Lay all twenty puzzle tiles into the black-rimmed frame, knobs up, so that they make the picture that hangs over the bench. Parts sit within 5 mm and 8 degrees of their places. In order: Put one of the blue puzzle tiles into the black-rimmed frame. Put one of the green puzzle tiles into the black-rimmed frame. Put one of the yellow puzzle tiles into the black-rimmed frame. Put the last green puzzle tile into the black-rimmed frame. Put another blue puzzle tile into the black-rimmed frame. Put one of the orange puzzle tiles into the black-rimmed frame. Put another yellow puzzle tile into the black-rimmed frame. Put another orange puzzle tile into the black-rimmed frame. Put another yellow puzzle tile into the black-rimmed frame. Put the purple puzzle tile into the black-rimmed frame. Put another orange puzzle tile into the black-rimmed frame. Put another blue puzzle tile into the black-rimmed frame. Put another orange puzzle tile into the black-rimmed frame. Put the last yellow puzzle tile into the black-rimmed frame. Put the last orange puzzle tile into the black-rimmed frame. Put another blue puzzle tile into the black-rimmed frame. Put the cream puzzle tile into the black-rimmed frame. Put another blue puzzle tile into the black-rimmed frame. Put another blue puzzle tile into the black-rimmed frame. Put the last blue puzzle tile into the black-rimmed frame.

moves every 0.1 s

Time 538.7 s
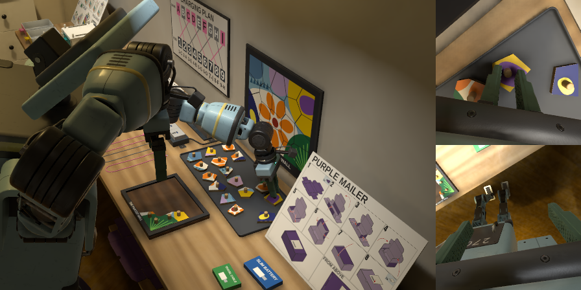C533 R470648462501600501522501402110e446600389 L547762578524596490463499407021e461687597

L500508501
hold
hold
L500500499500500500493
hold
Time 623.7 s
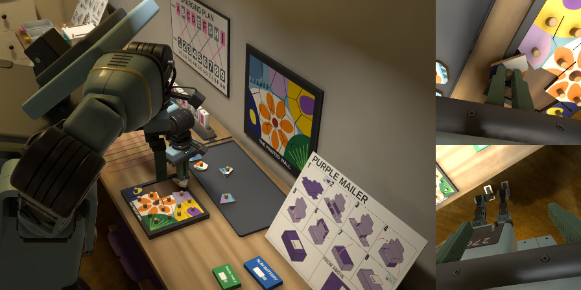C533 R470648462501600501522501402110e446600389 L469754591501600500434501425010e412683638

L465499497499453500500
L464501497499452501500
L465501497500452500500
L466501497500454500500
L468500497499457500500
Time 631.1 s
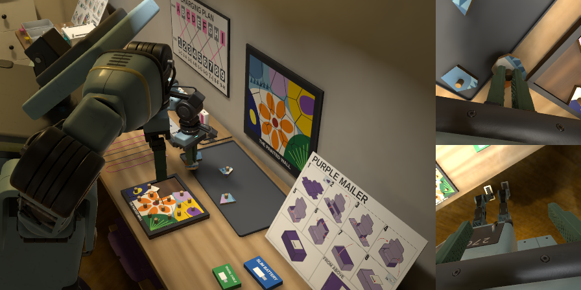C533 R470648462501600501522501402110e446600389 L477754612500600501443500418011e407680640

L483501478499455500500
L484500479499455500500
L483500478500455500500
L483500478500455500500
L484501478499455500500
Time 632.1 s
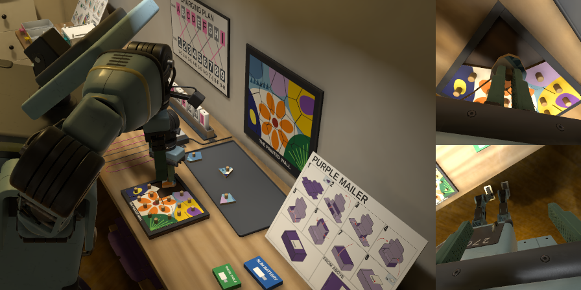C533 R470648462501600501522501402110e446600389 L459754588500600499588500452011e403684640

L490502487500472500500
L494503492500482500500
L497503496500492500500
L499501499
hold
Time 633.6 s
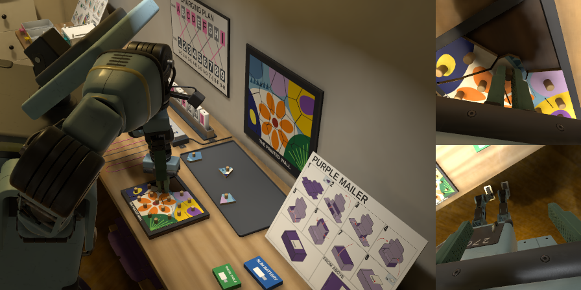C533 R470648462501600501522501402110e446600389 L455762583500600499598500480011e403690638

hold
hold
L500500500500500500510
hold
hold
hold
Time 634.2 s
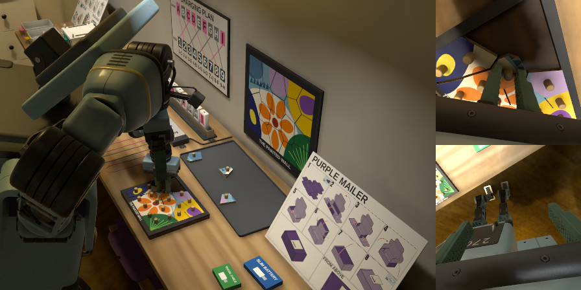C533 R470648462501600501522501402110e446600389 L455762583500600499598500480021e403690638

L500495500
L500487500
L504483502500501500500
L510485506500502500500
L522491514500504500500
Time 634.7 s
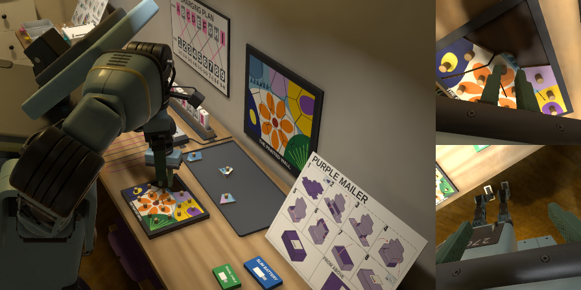C533 R470648462501600501522501402110e446600389 L458756585500600499597500478021e404687639

L537496523500507500500
L549499530500509500500e522499496
L555500534500510500500e527500493
L557499535500511500500e530502490
L558499536500511500500e533502488
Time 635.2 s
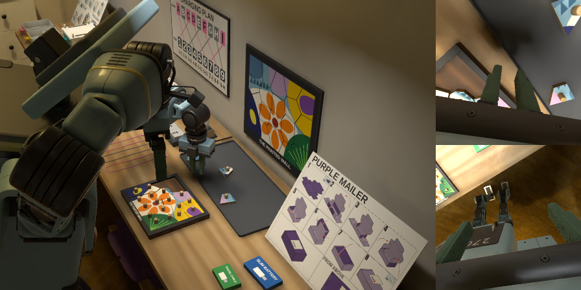C533 R470648462501600501522501402110e446600389 L486755602500600499592500461021e415687636

L555500534501511500500
L553500532501510499500
L543503526500508499500
L528511518500505499500
L515513510501503499500
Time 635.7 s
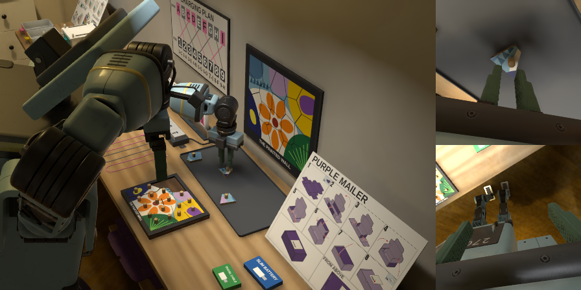C533 R470648462501600501522501402110e446600389 L507757615500600498586500448021e432689627

L506508504
hold
hold
hold
L500505500
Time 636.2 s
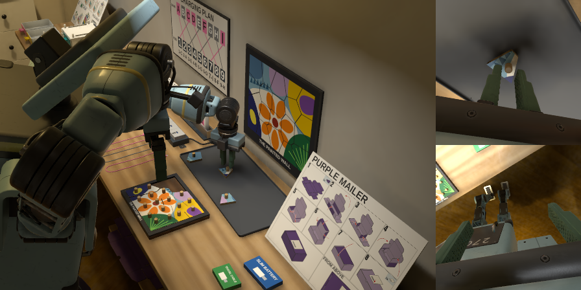C533 R470648462501600501522501402110e446600389 L509759616500600499585499447021e433690626

L500511500
L500513500
L500511500
L500506500
hold
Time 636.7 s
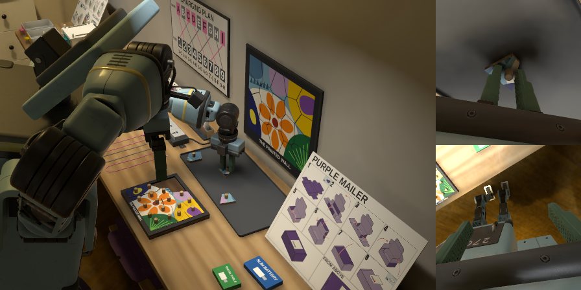C533 R470648462501600501522501402110e446600389 L509764616500600500585500447021e434692625

hold
L500500500500500500493
hold
hold
L500500500500500500495
hold
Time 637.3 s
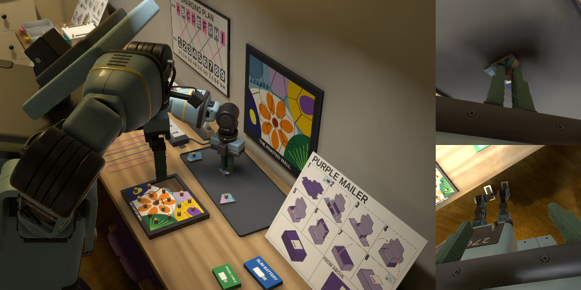C533 R470648462501600501522501402110e446600389 L509764616500600500585500447011e434692625

L500500500500500500496
hold
L500500500500500500496
L500498500
L500491500
L499483500500501500500
L493477497500506500500
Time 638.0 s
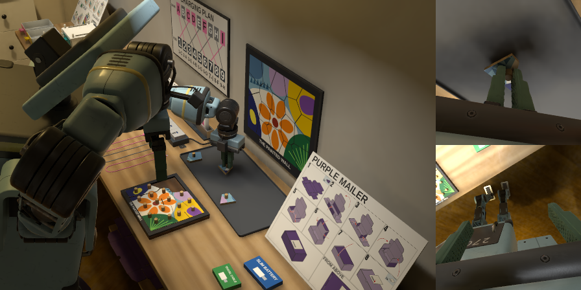C533 R470648462501600501522501402110e446600389 L508759616500600500584499446011e433691626

L483477493500513500500e485487514
L467486488500525500500e474488519
L453496483500536501500e465491521
L442502478500544501500e459492520
L438501476500547501500e458489518
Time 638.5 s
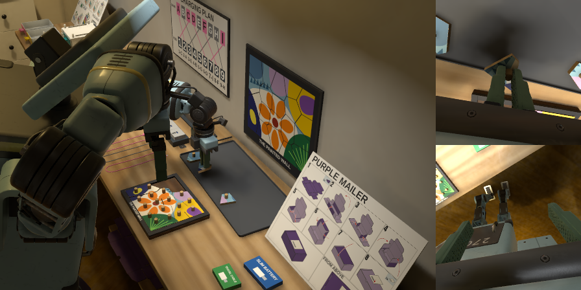C533 R470648462501600501522501402110e446600389 L486754607501600500538500408011e418685636

L436500475499549501500
L436502475499549501500
L441501477500546501500
L447501480500541501500
L461503485499530501500
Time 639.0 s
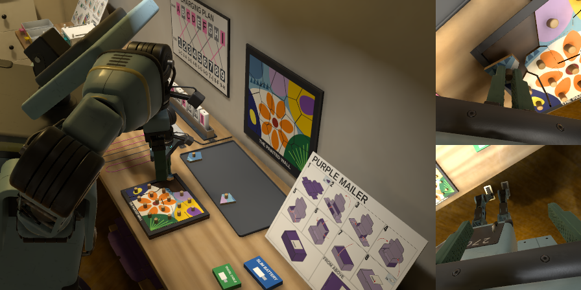C533 R470648462501600501522501402110e446600389 L455754595500600499457500409011e398679642

L476504491500519501500
L489503496500509501500
hold
hold
hold
L501506500
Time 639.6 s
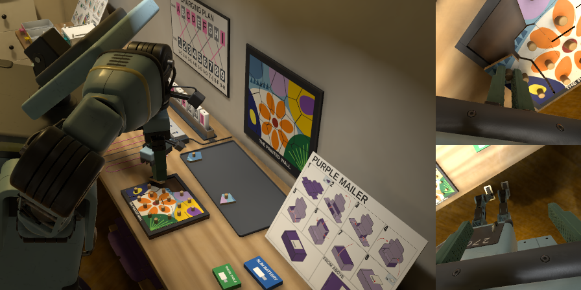C533 R470648462501600501522501402110e446600389 L450755594499600499447499415011e395678642

L501513499
L500514499
L499511500
L497507501
L496504500
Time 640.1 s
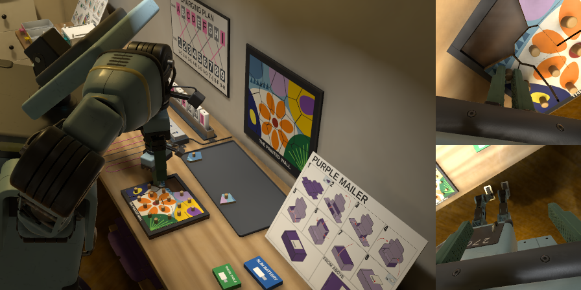C533 R470648462501600501522501402110e446600389 L450761593499600499447499415011e395680642

L497503500
L498503499
hold
hold
L499501499500500500510
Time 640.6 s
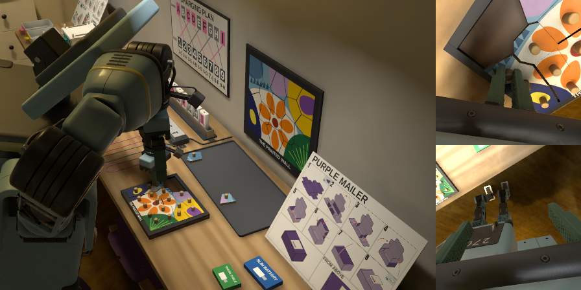C533 R470648462501600501522501402110e446600389 L449762593500600499447499415011e395680642

hold
hold
hold
L500495500
L500487500
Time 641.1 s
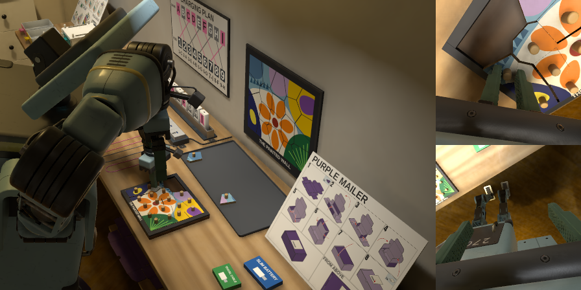C533 R470648462501600501522501402110e446600389 L449762593500600499447499415021e395680642

L502483504
L506485509500501500500
L512490519500502500500
L520495532500503500500
L526499541500504500500
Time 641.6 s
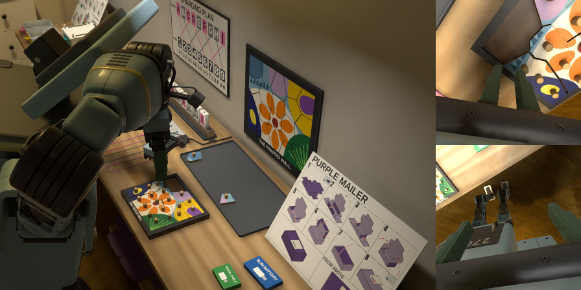C533 R470648462501600501522501402110e446600389 L453755599500600499445499416021e393676643

L530500546500505500500
L532500548500506500500e510498500
L532499549500506500500
L530499548500505500500
L528500545500505499500
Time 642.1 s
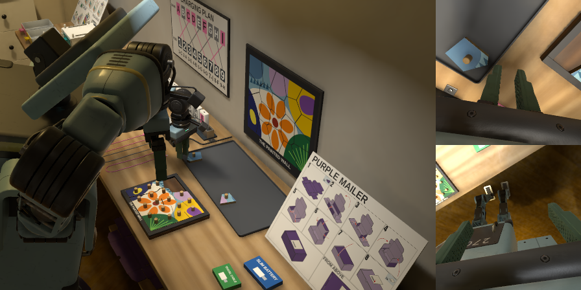C533 R470648462501600501522501402110e446600389 L471755627499600499437499422021e399676642

L523504535501504499500
L515511523
L509513513501501500500
hold
hold
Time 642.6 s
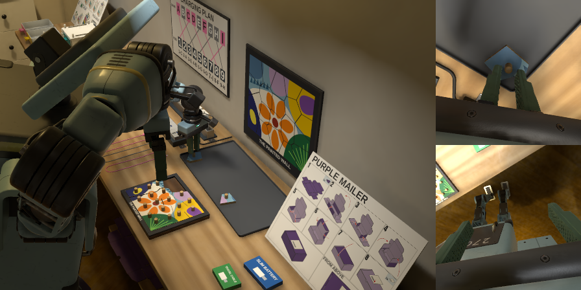C533 R470648462501600501522501402110e446600389 L478759639500600500434500425021e405680641

hold
hold
L500506500
L500511500
L500513500
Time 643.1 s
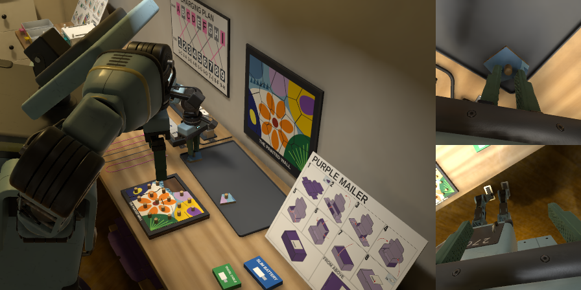C533 R470648462501600501522501402110e446600389 L478761639500600500434500425021e406680640

L500510500
L500506500
hold
hold
hold
L500500500500500500493
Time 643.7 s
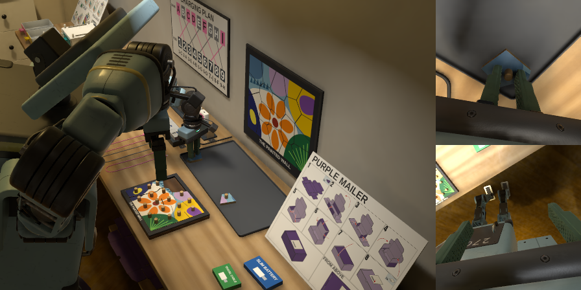C533 R470648462501600501522501402110e446600389 L478764639500600500434500425021e406682640

hold
hold
L500500500500500500495
hold
L500500500500500500496
hold
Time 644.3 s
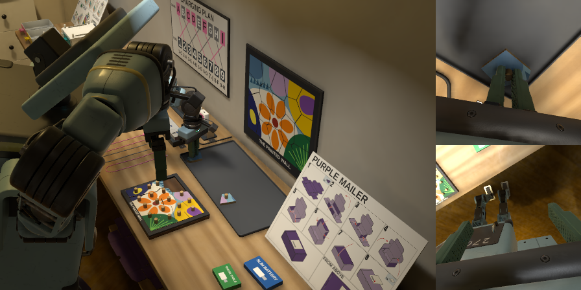C533 R470648462501600501522501402110e446600389 L478764639500600500434500425011e406682640

L500500500500500500496
L500495500
L500487500
L498480497
L495477489500498500500
L490481477500494500500
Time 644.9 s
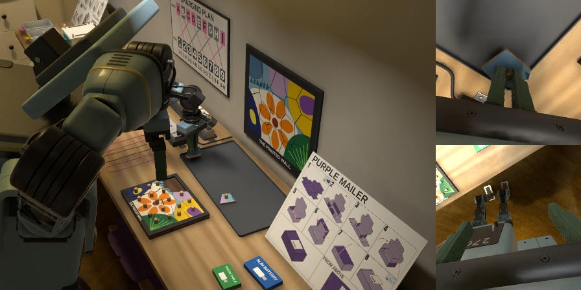C533 R470648462501600501522501402110e446600389 L477757637500600500435500424010e404679641

L483491463500491500500
L477499451499488501500
L475501444499487501500e493497502
L475500443499486500500
L477500446500487500500
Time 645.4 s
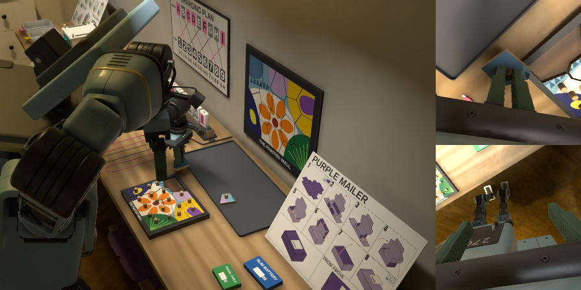C533 R470648462501600501522501402110e446600389 L466754611500600500453500412010e399677642

L481501456500489501500
L487504470499493501500
L493504485499496500500
L497502494
hold
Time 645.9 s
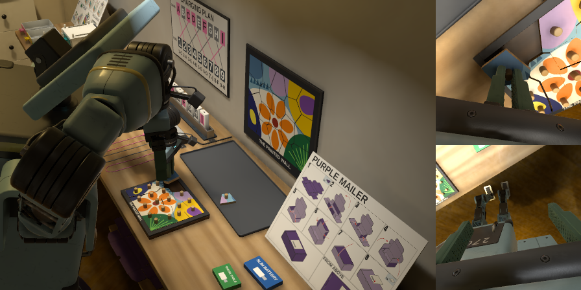C533 R470648462501600501522501402110e446600389 L459755597500600499464499407011e400679642

hold
hold
L501506500
L501512500
L500514500
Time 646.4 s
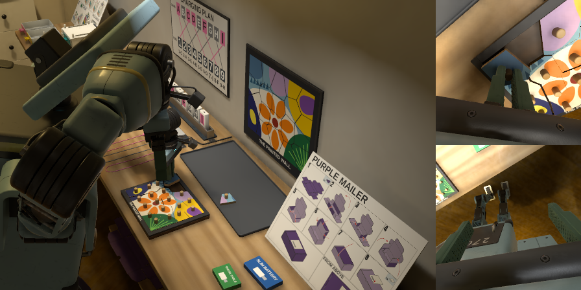C533 R470648462501600501522501402110e446600389 L460759597500600499463499407011e400681641

L500511500
L499507501
L498504501
L498503502
L499503501
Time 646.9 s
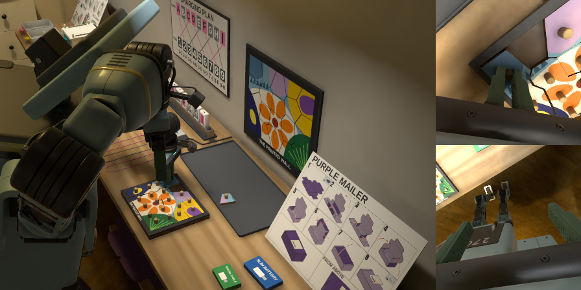C533 R470648462501600501522501402110e446600389 L459762597500600499463499407011e400682641

hold
hold
hold
L500501501500500500510
hold
hold
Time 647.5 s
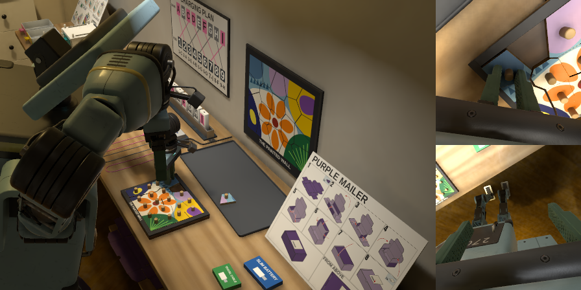C533 R470648462501600501522501402110e446600389 L459762597500600499463499407021e400682641

hold
L500495500
L500486500
L504482498
L512485494
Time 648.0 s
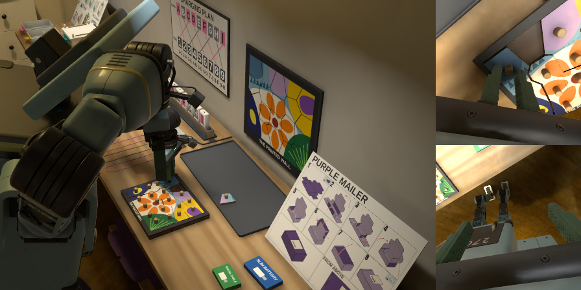C533 R470648462501600501522501402110e446600389 L460757597500600499463499407021e400680641

L527491489
L544496483e543513487
L557499477
L565499474
L564500473
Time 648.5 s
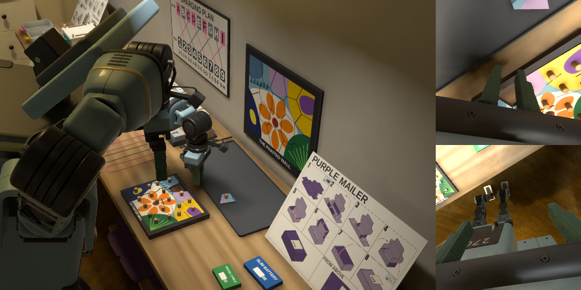C533 R471648462501600501522501402110e446600389 L488755586499600499463499407021e423687633

L561499475
L549503480
L534511486
L518513493
L507508498
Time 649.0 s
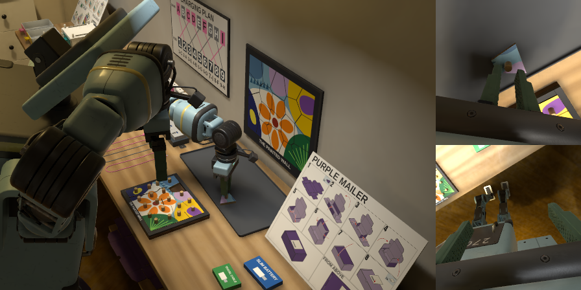C533 R471648462501600501522501402110e446600389 L507759578499600499463499407021e442692618

hold
hold
hold
L500505500
L500510500e500501500
L499512500
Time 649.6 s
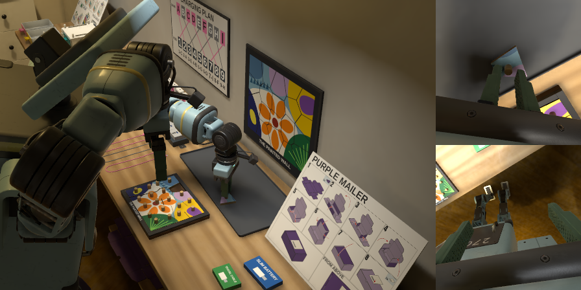C533 R470648462501600501522501402110e446600389 L507761578500600499463499407021e442693618

L500510500
L500506500
hold
hold
L500500500500500500493
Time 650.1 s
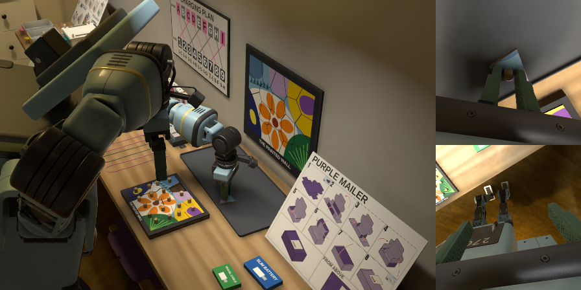C533 R470648462501600501522501402110e446600389 L507764578500600499463499407021e442694617

hold
L500500500500500500495
hold
L500500500500500500496
hold
L500499500500500500496
L500492500
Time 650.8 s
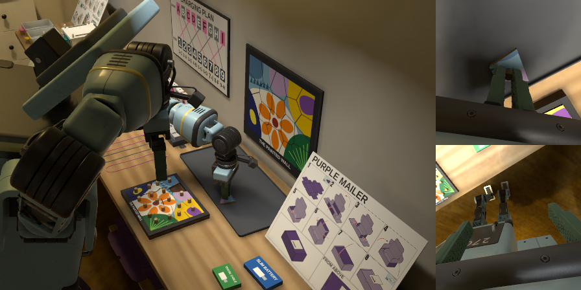C533 R470648462501600501522501402110e446600389 L507764578500600499463499407010e442694617

L499483501
L496477501500495500500
L490477502500487500500
L481485505500476500500
L473495507500466500500
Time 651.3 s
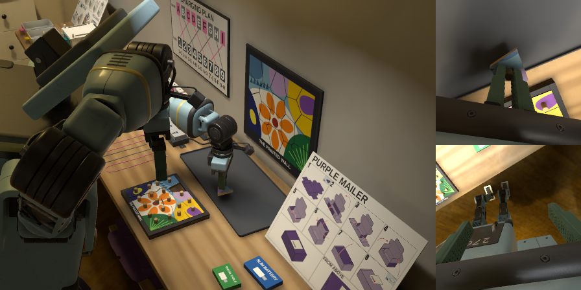C533 R470648462501600501522501402110e446600389 L502754579500600499482499402010e439691622

L467501508500459500500e475501517
L465501508500456500500
L464501509500454501500
L464501509499454501500
L464500509499453500500
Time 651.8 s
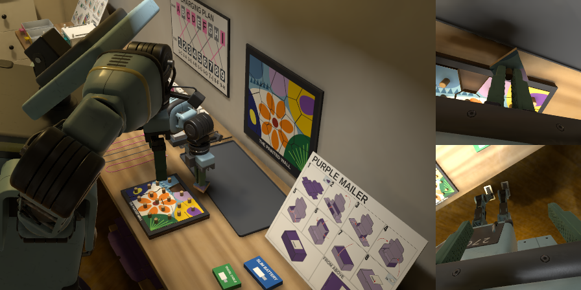C533 R470648462501600501522501402110e446600389 L484754583500600499560499420010e423692631

L465500509500454500500
L467500508500457500500e471493512
L470501507500461500500
L478502505499471500500
L486504503499483501500
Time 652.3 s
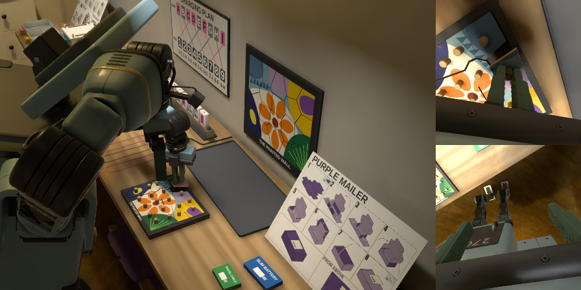C533 R470648462501600501522501402110e446600389 L467755587501600499598499480010e408689637

L494503502500492500500
hold
L500500500
hold
L500501500
L500506500
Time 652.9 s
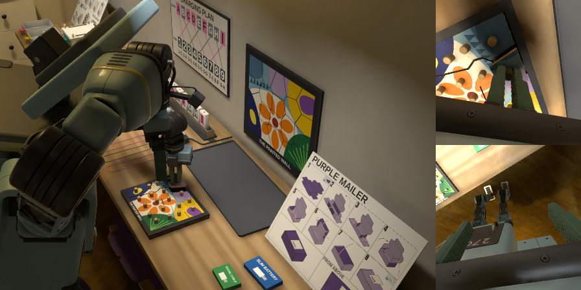C533 R470648462501600501522501402110e446600389 L466756588501600499599499487010e407689637

L500512500
L501513500
L501511500500499500500
L500509500
L500506500500500500500
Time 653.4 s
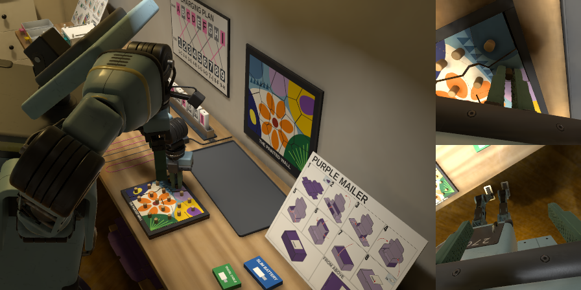C533 R470648462501600501522501402110e446600389 L466762588500600499599500488010e407692636

L500503500
hold
hold
L500500500500500500510
hold
hold
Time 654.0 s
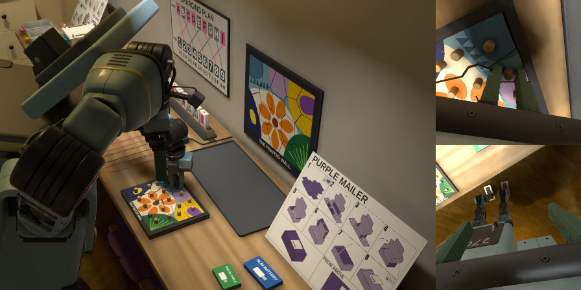C533 R470648462501600501522501402110e446600389 L466762588500600499599500488020e407692636

L500500500
L500495500
L500487500
L500480502
L499475504
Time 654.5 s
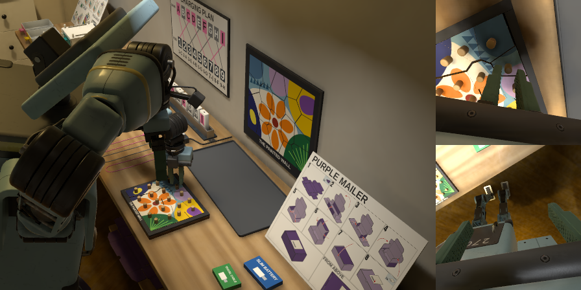C533 R470648462501600501522501402110e446600389 L466756589500600499599499488020e406690637

L498473508
L498472514
L497470517
L497465518
L497468516
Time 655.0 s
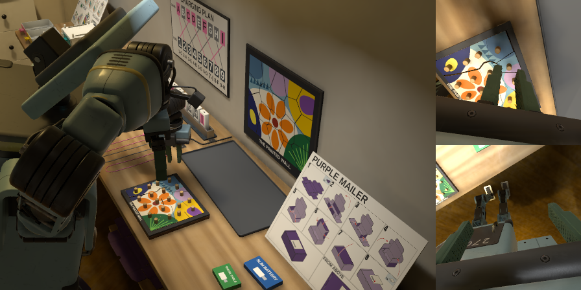C533 R470648462501600501522501402110e446600389 L464739597501600499599499488020e401681641

L498477511
L499488506
hold
hold
L500500500
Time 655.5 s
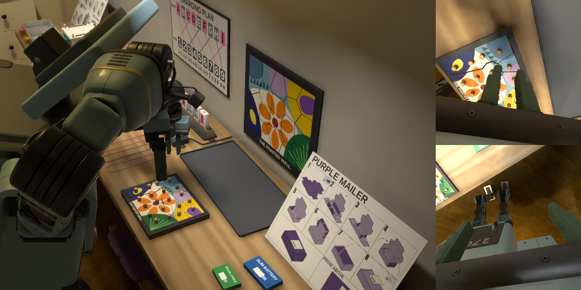C533 R470648462501600501522501402110e446600389 L464734599500600499599499488020e399678642

hold
hold
hold
hold
hold
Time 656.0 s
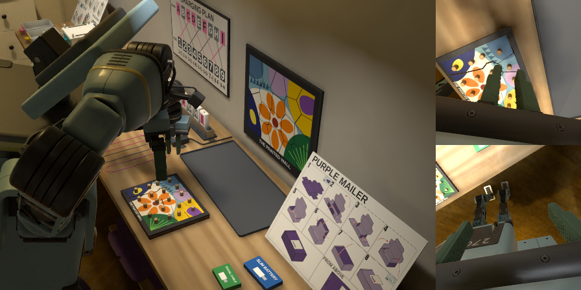C533 R470648462501600501522501402110e446600389 L464734599500600499599499488020e399678642

done
